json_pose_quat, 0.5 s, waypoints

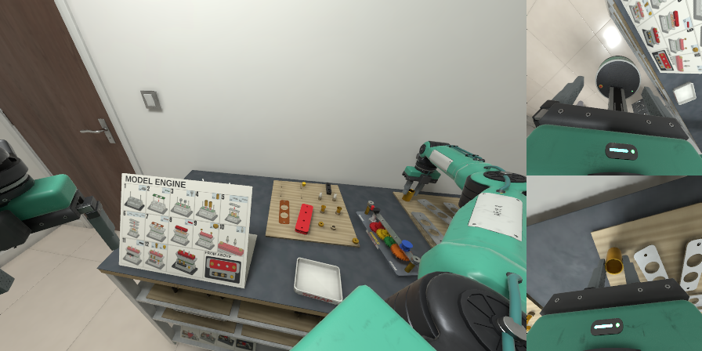R 307 -961 54, 0 0 -100, -71 -70 0, 31. L 411 122 317, 0 0 -100, 0 -100 0, 110. Base. Head -32 33. Camera 129 -50 561, 71 -44 -55, -53 -85 0
{"right": {"position": [0.307, -0.961, 0.054], "rotation": [0.001, -0.922, 0.387, -0.001], "gripper": 0.031}, "left": {"position": [0.411, 0.122, 0.317], "rotation": [0.001, -1.000, 0.000, 0.001], "gripper": 0.110}, "base": [0.000, 0.000, 0.000], "head": [-0.560, 0.576]}

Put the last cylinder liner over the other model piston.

{"right": {"position": [0.314, -0.951, 0.127], "rotation": [0.001, -0.923, 0.385, -0.001], "gripper": 0.021}, "left": {"position": [0.411, 0.122, 0.318], "rotation": [0.001, -1.000, 0.000, 0.000]}}
